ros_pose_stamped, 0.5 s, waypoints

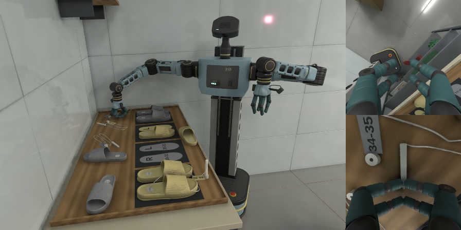R 305 -657 7, 0 0 -100, -91 42 0, 0, tips 19 -8 109, 19 9 109, -19 6 108, -19 -6 108. L 397 244 200, 0 0 -100, 94 -35 0, 26, tips 19 21 131, 19 -21 131, -19 -21 131, -19 21 131. Base. Camera 1519 259 599, -86 -36 -37, -38 92 -3
right_pose: {position: {x: 0.3048, y: -0.6573, z: 0.0065}, orientation: {x: 0.538, y: -0.843, z: 0.000, w: 0.000}}
right_gripper: {position: 0.0004}
right_thumb: {thumb_x: 0.0186, thumb_y: -0.0076, thumb_z: 0.1089}
right_index: {index_x: 0.0186, index_y: 0.0090, index_z: 0.1089}
right_middle: {middle_x: -0.0186, middle_y: 0.0064, middle_z: 0.1081}
right_ring: {ring_x: -0.0186, ring_y: -0.0064, ring_z: 0.1081}
left_pose: {position: {x: 0.3972, y: 0.2439, z: 0.2000}, orientation: {x: -0.821, y: -0.571, z: -0.001, w: 0.000}}
left_gripper: {position: 0.0260}
left_thumb: {thumb_x: 0.0186, thumb_y: 0.0209, thumb_z: 0.1308}
left_index: {index_x: 0.0186, index_y: -0.0213, index_z: 0.1310}
left_middle: {middle_x: -0.0186, middle_y: -0.0209, middle_z: 0.1308}
left_ring: {ring_x: -0.0186, ring_y: 0.0210, ring_z: 0.1309}
base: {forward: 0.0000, left: 0.0000, turn_left: 0.000}

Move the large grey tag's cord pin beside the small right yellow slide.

right_pose: {position: {x: 0.3440, y: -0.6158, z: 0.0218}, orientation: {x: 0.533, y: -0.846, z: -0.001, w: 0.001}}
right_gripper: {position: 0.0000}
right_thumb: {thumb_x: 0.0186, thumb_y: -0.0048, thumb_z: 0.1072}
right_index: {index_x: 0.0186, index_y: 0.0049, index_z: 0.1067}
right_middle: {middle_x: -0.0186, middle_y: 0.0041, middle_z: 0.1067}
right_ring: {ring_x: -0.0186, ring_y: -0.0041, ring_z: 0.1068}
left_pose: {position: {x: 0.3972, y: 0.2436, z: 0.2001}, orientation: {x: -0.821, y: -0.571, z: -0.001, w: 0.000}}
left_gripper: {position: 0.0259}
left_thumb: {thumb_x: 0.0186, thumb_y: 0.0215, thumb_z: 0.1310}
left_index: {index_x: 0.0186, index_y: -0.0216, index_z: 0.1309}
left_middle: {middle_x: -0.0186, middle_y: -0.0207, middle_z: 0.1305}
left_ring: {ring_x: -0.0186, ring_y: 0.0212, ring_z: 0.1310}
base: {forward: 0.0001, left: 0.0000, turn_left: 0.000}
